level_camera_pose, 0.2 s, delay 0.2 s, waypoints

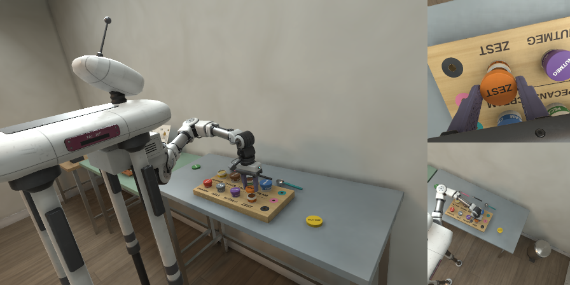R 77 545 966, 0 100 0, -74 0 67, 46. Base. Camera 649, -5 31 95, 99 16 0
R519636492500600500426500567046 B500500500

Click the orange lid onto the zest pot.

R519643492501600500426501568035
